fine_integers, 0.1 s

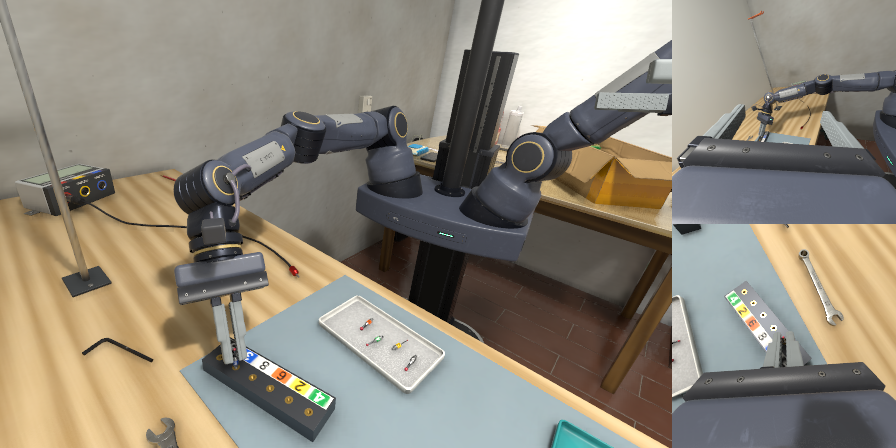R 778 -45 48, 34 54 -77, 85 -53 0, 6. L 457 280 389, 27 -96 -7, -92 -23 -32, 110. Camera 994 225 405, -77 -46 -45, -54 84 7
77772,-4465,4757,-23435,-12978,-8535,591,45677,27981,38864,13229,-13949,15859,11000

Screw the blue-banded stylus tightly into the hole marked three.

77804,-4427,4861,-23807,-12511,-8649,596,45678,27950,38868,13226,-13965,15863,11000
